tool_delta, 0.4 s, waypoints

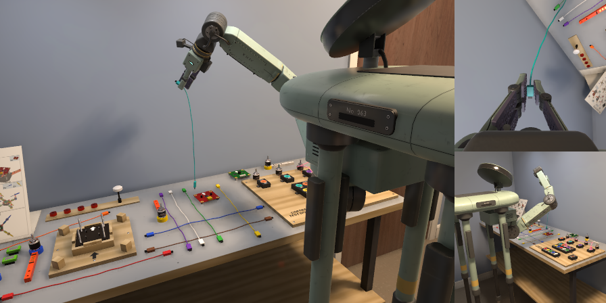R -160 108 1122, -51 70 50, -42 30 -86, 13. Base. Camera 539, -1 31 95, 100 5 0

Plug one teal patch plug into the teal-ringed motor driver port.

R527527456500498410498 B500500500
